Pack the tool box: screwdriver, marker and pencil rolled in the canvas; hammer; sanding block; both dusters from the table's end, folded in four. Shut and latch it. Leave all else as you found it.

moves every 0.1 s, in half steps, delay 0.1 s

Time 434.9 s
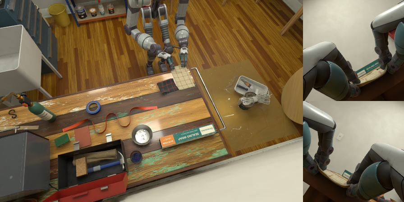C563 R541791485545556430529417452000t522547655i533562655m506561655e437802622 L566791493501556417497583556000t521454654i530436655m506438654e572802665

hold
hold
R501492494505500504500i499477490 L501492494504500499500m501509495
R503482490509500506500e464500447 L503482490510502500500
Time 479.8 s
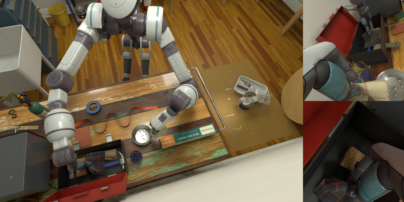C563 R398772279555582516421557477000t522547653i534565655m506563654e357706389 L504730326494600493572509569000t522455654i531437655m506439653e566758415

Rt500502500i496503500m500504501
R493498498t501497501i498504500m500505502
R486496495t500495501i499505500m500504501
R484494495t500492500i500508500m500508500
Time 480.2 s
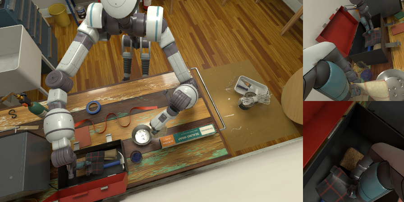C563 R397772279555582516421558477006t522545653i530571655m506571655e357706388 L504730326494600493572509569000t522455654i531437655m506439653e566758415

R484494495t500492500i500508500m500508500
R484496495t500494500
R485494497500500503500t500499500i500499500m500499500
R487482500497500510500t500498500i500501500m500501500
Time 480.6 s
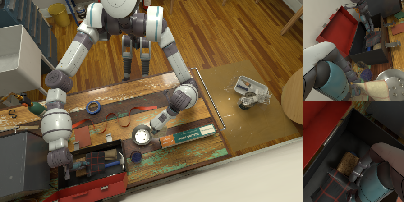C563 R393771278555582516421557477020t521538653i530578655m506578655e357705388 L504730326494600493572509569000t522455654i531437655m506439653e566758415

R490470500494498515500t500495500i500505500m500505500e484474502
R491464502493496518500
R491464502493498518500
R491464502493498518500
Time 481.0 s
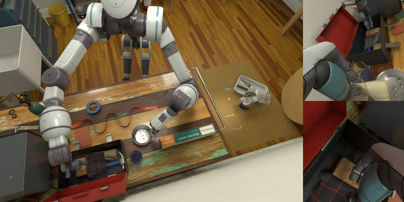C563 R390763278544589512415546474029t521533653i530583655m506583655e354700389 L504730327494600493572509569000t522455654i531437655m506439653e566758415

R491466502493496520500
R498458504491494522500t500496500i500504500m500504500
R504452509493490523500t500495500i500505500m500505500
R507448512491488524500
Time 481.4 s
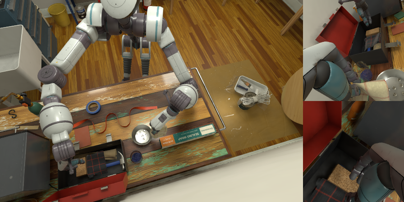C563 R389755279529595508410530467036t521530653i530586655m506586655e351694390 L504730326494600493572509569000t522455654i531437655m506439653e566758415

R507450512491488524500e488462504
R506450511491488524500e489460506
R506454511491488522500e491466504
R505472506495492514500
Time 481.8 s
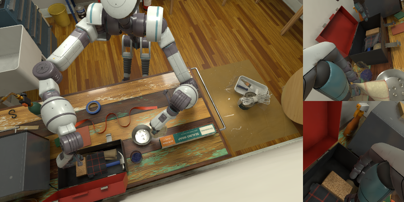C563 R390744281510599503410510457039t521528653i530588655m506588655e348686391 L504730326494600493572509569000t522455654i531437655m506439653e566758415

hold
R499500498
R499500498
hold
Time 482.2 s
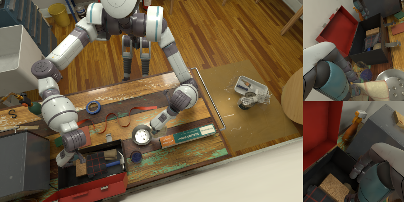C563 R389743281508600503410508456039t521528653i530588655m506588655e348686391 L504730326494600493572509569000t522455654i531437655m506439653e566758415

hold
hold
hold
hold
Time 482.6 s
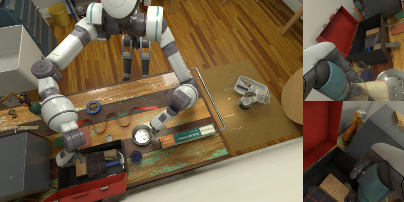C563 R390743281508600503410508456039t521528653i530588655m506588655e348686391 L504730327494600493572509569000t522455654i531437655m506439653e566758415

hold
hold
hold
hold
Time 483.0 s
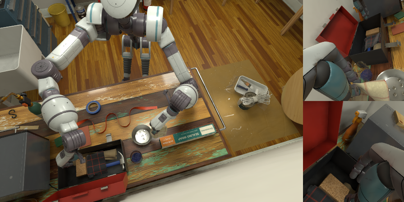C563 R390743281508600503411509456039t521528653i530588655m506588655e348686391 L504730327494600493572509569000t522455654i531437655m506439653e566758415

hold
hold
hold
hold
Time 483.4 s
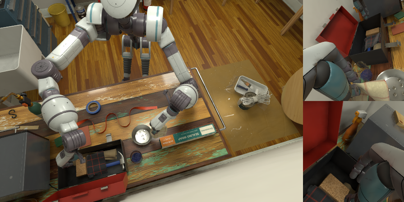C563 R390743281508600503411509456039t521528653i530588655m506588655e348686391 L504730326494600493572509569000t522455654i531437655m506439653e566758415

hold
hold
hold
R489494516496488501500 L473496485500506497500
R478486534494474502500 L448494469500512497500
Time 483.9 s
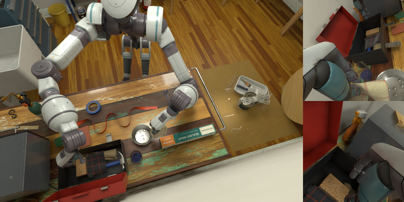C563 R390743282508600502412508453039t521528653i530588655m506588655e346686392 L503729325495600493573509568000t522455654i531437655m506439653e565757413

R469484542492468503500 L434492463500516497500
R470486543492468503500 L435492464500516497500
R474484542492468503500 L439492463500514497500
R477482543495468504500e429486555 L442494464500514497500
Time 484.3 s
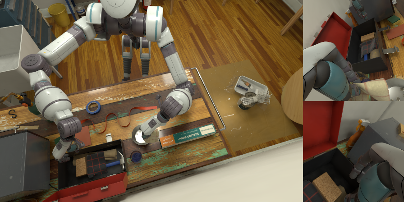C563 R383739291504600497426501433039t521528653i530588655m506588655e329685403 L488728317496600495581506559000t522455654i531437655m506439653e555752403

R476484541495468504500 L439492463499514498500
R473484541494468502500 L439492463499514498500
R472486542494468502500 L438494465502514499500
R473486541494468502500 L438494465502514499500
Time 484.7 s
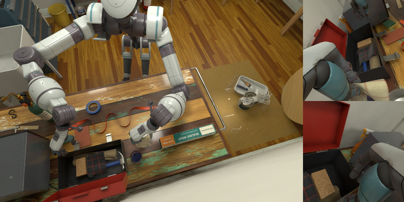C563 R378735300502600493444495417039t521528653i530588655m506588655e315683415 L475726309497600496587504550000t522455654i531437655m506439653e545746394

R482488532494470502500 L438496465499512498500
R489490521494472502500 L437500467499512498500
R492490516496474501500 L436504469499512498500
R489492516496474501500e471494537 L436502469499510498500
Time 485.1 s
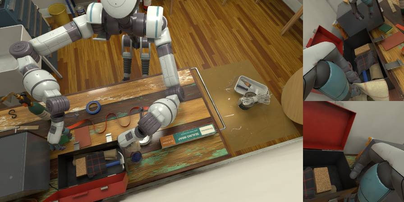C563 R375733306502599489464490407039t521528653i530588655m506588655e306684425 L461726302498600497591503541000t522455654i531437655m506439653e534741387

R488492517496472501500 L436502469499510498500
R488490517496472501500 L435500471499510498500
R491492517496472501500 L435502471499510498500
R491492517496474501500 L434502470499510498500e455464477
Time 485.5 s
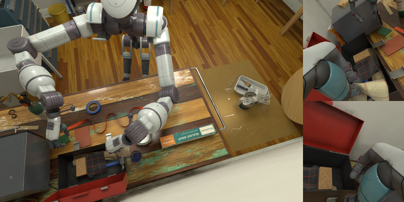C563 R372731309503599486484486402039t521528653i530588655m506588655e300684433 L447727296500600497594501534000t522455654i531437655m506439653e522734382

R491492517496474501500 L436502469499510498500e465454477
R491492514496474501500 L441506472499510498500e464458480
R493494510497484500500 L467520483499506498500
L492538496
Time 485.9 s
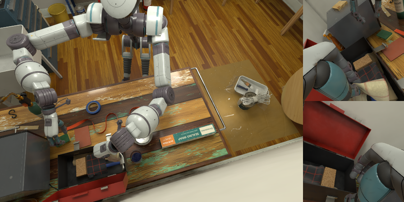C563 R370729312504599483501483401039t521528653i530588655m506588655e296684439 L435729290502600497596499527000t522455654i531437655m506439653e514727378

L508546501
L511546501
L506544501
L504546502
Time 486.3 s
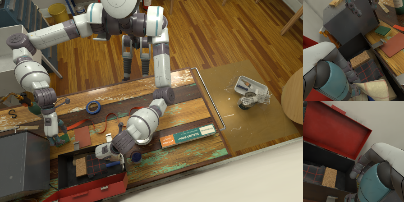C563 R371729312505599483501483401039t521528653i530588655m506588655e296684439 L437739290501600497596500528000t522455654i531437655m506439653e516733380

L504546502
L506542501
L504526502
hold
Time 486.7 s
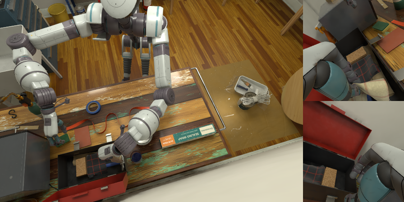C563 R370729312505599484501483401039t521528653i530588655m506588655e296684439 L438747291501600497596500528000t522455654i531437655m506439653e518738383

hold
L500500500
hold
hold
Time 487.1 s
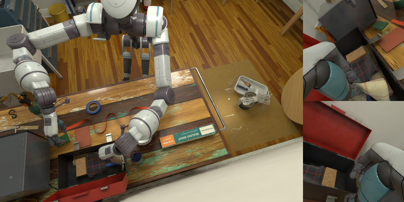C563 R370729312505599483501483401039t521528653i530588655m506588655e296684439 L438747291501600497596500528000t522455654i531437655m506439653e518738383

hold
hold
hold
hold
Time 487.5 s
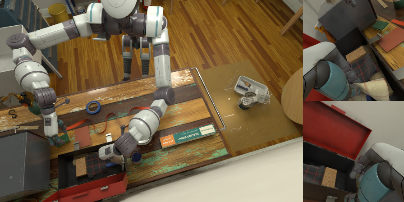C563 R370729312505599484501483401039t521528653i530588655m506588655e296684439 L438747291501600497596500528000t522455654i531437655m506439653e518738383

hold
hold
hold
hold
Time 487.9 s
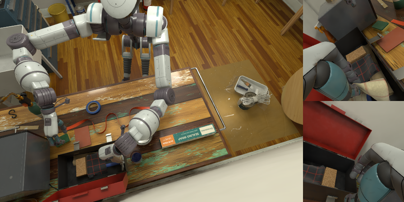C563 R370729312505599484501483401039t521528653i530588655m506588655e296684439 L438747291501600497596500528000t522455654i531437655m506439653e518738383

hold
hold
hold
hold
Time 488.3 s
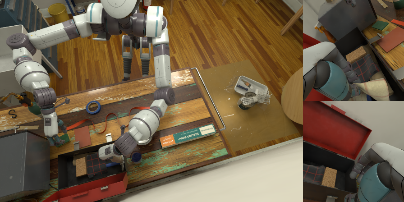C563 R370729312505599484501483401039t521528653i530588655m506588655e296684439 L438747291501600497596500528000t522455654i531437655m506439653e518738383

hold
hold
hold
hold
